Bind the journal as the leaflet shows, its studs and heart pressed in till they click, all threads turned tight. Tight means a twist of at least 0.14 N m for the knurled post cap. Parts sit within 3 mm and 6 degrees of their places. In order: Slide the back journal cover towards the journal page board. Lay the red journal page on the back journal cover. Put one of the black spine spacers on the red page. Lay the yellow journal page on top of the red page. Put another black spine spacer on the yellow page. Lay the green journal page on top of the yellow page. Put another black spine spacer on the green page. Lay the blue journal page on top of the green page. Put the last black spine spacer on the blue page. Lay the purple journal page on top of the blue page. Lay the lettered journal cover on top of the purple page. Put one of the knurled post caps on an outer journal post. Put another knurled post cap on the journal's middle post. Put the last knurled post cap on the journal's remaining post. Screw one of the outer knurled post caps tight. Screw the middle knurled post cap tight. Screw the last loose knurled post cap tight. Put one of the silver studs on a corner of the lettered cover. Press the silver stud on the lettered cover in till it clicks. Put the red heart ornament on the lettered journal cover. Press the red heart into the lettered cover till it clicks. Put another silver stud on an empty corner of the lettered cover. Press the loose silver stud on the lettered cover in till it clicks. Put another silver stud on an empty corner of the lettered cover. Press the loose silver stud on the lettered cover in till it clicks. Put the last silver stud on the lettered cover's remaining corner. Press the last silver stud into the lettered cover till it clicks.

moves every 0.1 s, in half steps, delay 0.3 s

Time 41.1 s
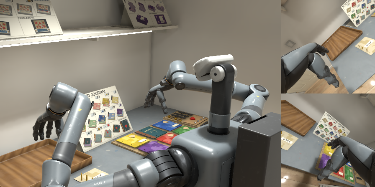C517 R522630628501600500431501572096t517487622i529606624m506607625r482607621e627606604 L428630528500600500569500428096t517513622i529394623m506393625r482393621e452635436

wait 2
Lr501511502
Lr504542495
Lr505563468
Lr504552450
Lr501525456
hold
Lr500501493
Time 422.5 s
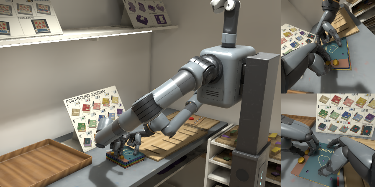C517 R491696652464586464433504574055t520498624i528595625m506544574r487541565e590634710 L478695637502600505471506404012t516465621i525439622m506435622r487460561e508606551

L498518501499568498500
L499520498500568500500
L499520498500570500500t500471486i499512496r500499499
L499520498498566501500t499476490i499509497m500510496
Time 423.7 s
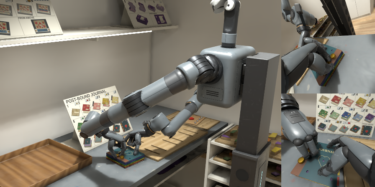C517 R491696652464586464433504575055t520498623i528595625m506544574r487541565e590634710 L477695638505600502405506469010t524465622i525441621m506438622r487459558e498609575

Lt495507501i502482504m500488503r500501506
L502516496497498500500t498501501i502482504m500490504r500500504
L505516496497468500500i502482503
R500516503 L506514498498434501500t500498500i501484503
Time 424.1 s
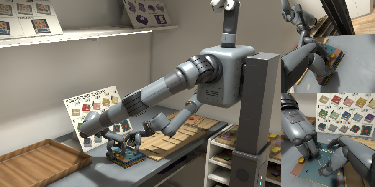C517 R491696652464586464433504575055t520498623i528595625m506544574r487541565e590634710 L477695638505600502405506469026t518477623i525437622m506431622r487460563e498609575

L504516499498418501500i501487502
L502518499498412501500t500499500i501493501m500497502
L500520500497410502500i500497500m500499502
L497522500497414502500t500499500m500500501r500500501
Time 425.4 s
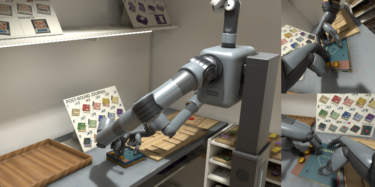C517 R491696652464586463433504574054t520498624i528595625m506544574r487541565e590634710 L478695639502600507474507404033t517474624i526422625m506428624r487460566e509606550

Li500505500
R497516502 L494522492i500504501
hold
R498516504 L495522494t500501500i500505500m500504500
Li499506499m500504500
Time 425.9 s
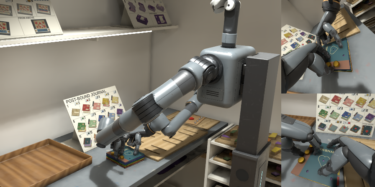C517 R491696652464586463433504574054t520498624i528595625m506544574r487541565e590634710 L478695639502600507474507404029t517473624i526425625m506430624r487460566e509606550

Lm500504500
L497522492496500501500m500504501
Lm500504501
L496522491i500504500
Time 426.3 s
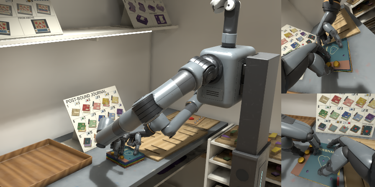C517 R491696652464586463433504574055t520498624i528595625m506544574r487541565e590634710 L478695639502600507474507404027t517473624i526426625m506434624r487460566e509606550

Li500504500m500504500
Lm500505500
Li500504500
Lm500504500
Lm500504500
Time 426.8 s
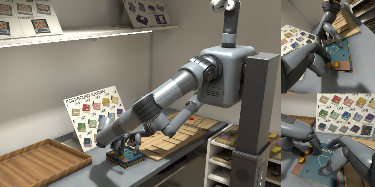C517 R491696652464586463433504574055t520498624i528595625m506544574r487541565e590634710 L478694639502600507474507404024t517474624i526431624m506436624r487460566e509606550

Li500505500m500504500
Li499506500m500499500
hold
Li499507499
Li499508499
hold
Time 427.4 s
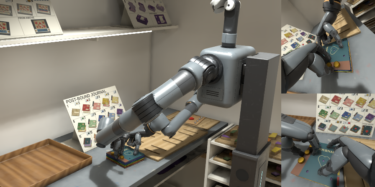C517 R491696652464586463433504574055t520498624i528595625m506544574r487541565e590634710 L478694639502600507474507404022t517474624i525432625m506440624r487460566e509606550

hold
Li499509499
hold
Li499510499
Li499511499
Li499512498
Li499513498
Lt501494499i499512497m500501500
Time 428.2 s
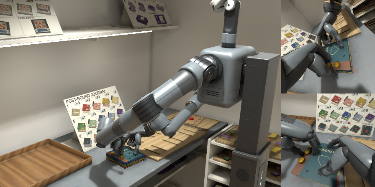C517 R491696652464586463433504574055t520498624i528595625m506544574r487541565e590634710 L478694639503600507474508404022t517474624i525434627m506439624r487460566e509606550

Lt502480494i498519494m500508497r500500498
Lt504467487i498525490m500514493r500500497
L496526488494504502500t505462483i498528488m500515492
L497524492494526502500t505464484i498520491m500516492r500500497
L496524491497552502500r500500497
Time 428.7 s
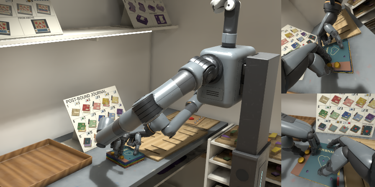C517 R491696652464586463433504574055t520498624i528595625m506544574r487541565e590634710 L478694639503600508474508404015t516472623i525439626m506441623r487460566e509606550

L496524491498566501500
L494524492497568500500r500500497
L494524492496568501500
L496524491497570502500
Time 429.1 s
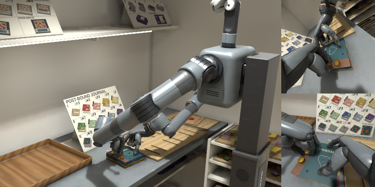C517 R491696652464586463433504574055t520498624i528595625m506544574r487541565e590634710 L478694639503600506452507413009t519469623i524444624m506442623r487460562e505608557

L497524490497570502500t500466484r500499498
L497524490497568502500
L497524490497546502500
Lr500499499
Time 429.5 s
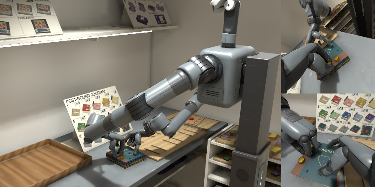C517 R491696652464586464433504574055t520498623i528595625m506544574r487541565e590634710 L477694639506600505416508446007t524467623i524442625m506445623r487460559e500609570

R498516501 L496524485
hold
Lt497474489i499518493m500508495r500499499
Lt497490497i499507498m500503498
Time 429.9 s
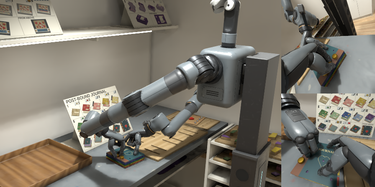C517 R491696652464586464433504574055t520498623i528594625m506544574r487541565e590635710 L477695639507600503406507468006t528466622i524442625m506447622r487458558e498609576

Lt500501500i500499500m500499500r500501500
Lt499502500m500498500r500501501
Lt499502500i500498500m500498500
Lt499502500i500497500m500498500
L496522485t498505500i501493500m500494500r500500501
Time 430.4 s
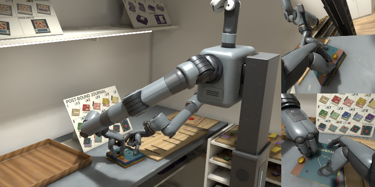C517 R491696652464586464433504574055t520498623i528595625m506544574r487541565e590635710 L477695639507600503405507468008t529468623i525441625m506445623r487458557e498609576

Lt493511501i501486500m500486501r500501505
Lt491509501i501485500m500486501r500501505
Lt491504501i501485502m500492502r500501506
R500516503 L501518494i501486502m500495502r500500505
L502512496t497498500m500496502
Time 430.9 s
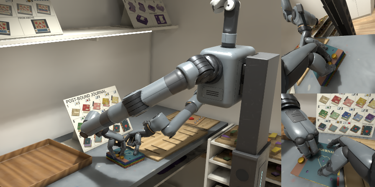C517 R491696652464586464433504574055t520498623i528594625m506544574r487541565e590635710 L477695638506600502405506468022t525475623i525437623m506436623r487459560e498609575

L504508495i501488502m500495502r500500502
R500516503 L504498495498498501500i501491502m500495503
L504486495498490501500
L507484490498470501500i500503501m500497502
